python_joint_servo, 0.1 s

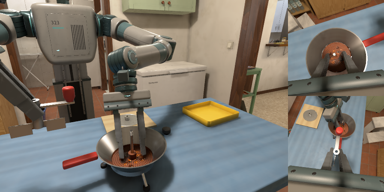R joints 70 24 -41 68 -101 102 -53, 750 -158 209, 1 47 -88, 100 -3 -1, 19. L joints 73 19 -83 80 -125 71 48, 779 41 51, 42 -12 -90, -27 -96 0, 48. Torso joints 751. Base. Camera 1139 -117 346, -83 45 -32, 48 88 -1
right.servo_j([1.227, 0.422, -0.722, 1.188, -1.757, 1.774, -0.916])
right.gripper.move(0.019)
left.servo_j([1.282, 0.334, -1.445, 1.401, -2.182, 1.233, 0.836])
left.gripper.move(0.048)
torso.move(0.751)
base.move(0.000, 0.000, 0.000)

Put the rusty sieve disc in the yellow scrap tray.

right.servo_j([1.227, 0.422, -0.721, 1.188, -1.755, 1.774, -0.917])
right.gripper.move(0.000)
left.servo_j([1.282, 0.333, -1.444, 1.400, -2.183, 1.236, 0.840])
left.gripper.move(0.012)
